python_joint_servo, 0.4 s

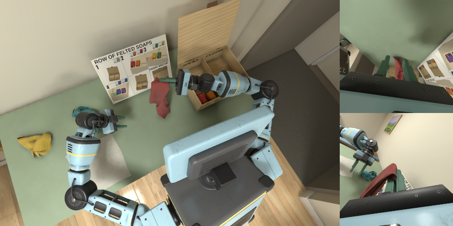R joints 133 47 -91 110 -147 0 -166, 575 -30 1164, 45 89 7, 52 -32 79, 3. L joints 111 48 -65 87 -64 89 -62, 543 204 958, -14 -60 -79, 97 -23 0, 36. Torso joints 343. Base. Camera 268 181 1868, 21 -23 -95, -49 -87 10
right.servo_j([2.323, 0.825, -1.594, 1.927, -2.560, 0.000, -2.896])
right.gripper.move(0.003)
left.servo_j([1.930, 0.837, -1.134, 1.526, -1.123, 1.560, -1.080])
left.gripper.move(0.036)
torso.move(0.343)
base.move(0.000, 0.000, 0.000)

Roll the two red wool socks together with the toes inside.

right.servo_j([2.361, 0.817, -1.651, 1.932, -2.477, 0.006, -2.812])
right.gripper.move(0.005)
